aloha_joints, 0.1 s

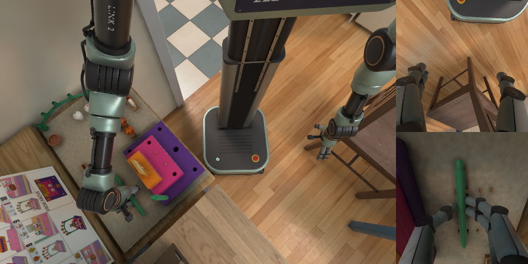R joints 2 26 62 28 -67 36, 380 -454 809, 0 0 -100, 66 -75 0, 11, tips 0 -15 146, 12 14 146, -12 13 147. L joints -7 6 28 -2 -24 2, 144 333 625, -4 12 -99, -100 1 4, 126, tips 0 75 145, 12 -74 147, -12 -74 147. Torso joints 930. Base. Camera 386 -156 1592, -30 -6 -95, 1 100 -7
[-0.116, 0.110, 0.492, -0.036, -0.412, 0.032, 1.00, 0.000, 0.075, 0.145, 0.012, -0.074, 0.147, -0.012, -0.074, 0.147, 0.033, 0.449, 1.084, 0.487, -1.169, 0.624, 0.09, 0.000, -0.015, 0.146, 0.012, 0.014, 0.146, -0.012, 0.013, 0.147, 0.930, 0.000, 0.000, 0.000]

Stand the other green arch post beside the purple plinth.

[-0.116, 0.110, 0.493, -0.036, -0.412, 0.032, 1.00, 0.000, 0.075, 0.145, 0.012, -0.074, 0.147, -0.012, -0.074, 0.147, 0.010, 0.467, 1.147, 0.499, -1.206, 0.637, 0.00, 0.000, -0.009, 0.143, 0.012, 0.010, 0.146, -0.012, 0.009, 0.145, 0.930, 0.000, 0.000, 0.000]
